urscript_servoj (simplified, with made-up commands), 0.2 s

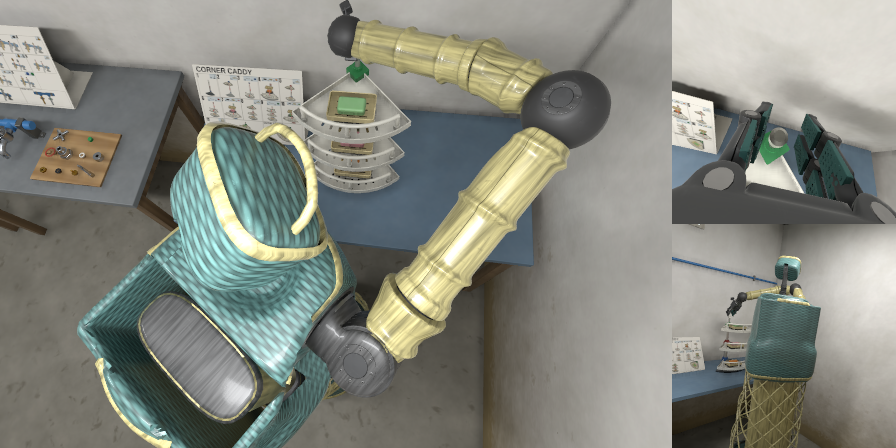R joints 121 5 74 104 71 55 -100, 688 319 516, 60 37 -71, 54 -84 1, 42. Torso joints 735. Base. Camera 52 -221 1297, 22 27 -94, 66 -75 -6
servoj([2.1036, 0.0796, 1.2919, 1.8219, 1.2356, 0.9662, -1.7433])
rq_move(160)
set_torso([0.735])
set_base([0.000, 0.000, 0.0000])

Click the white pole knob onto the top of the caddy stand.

servoj([2.1383, 0.1130, 1.3257, 1.8747, 1.2686, 0.9974, -1.7410])
set_base([0.000, 0.000, 0.0003])
